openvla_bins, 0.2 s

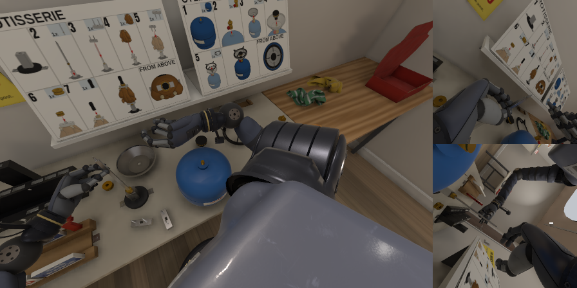R -177 -44 459, -94 -26 20, -33 75 -57, 34, tips 14 22 125, 24 71 125, 6 72 125, -10 40 66, -21 39 60. L -322 77 470, 82 -43 38, 57 61 -54, 1, tips 16 -38 124, 25 -53 125, 7 -55 126, -10 -43 56, -22 -42 50. Base. Head -55 53. Camera 654, 0 -60 -80

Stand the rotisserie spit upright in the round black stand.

128 128 128 128 128 128 91 128 128 128 128 128 128 128 128 128 128 128 128 128 128 128 128 128 128 128 128 128 0 126 142 134 131 121 131 129 121 132 128 128 128 128 128 128 128 128 128 128 128
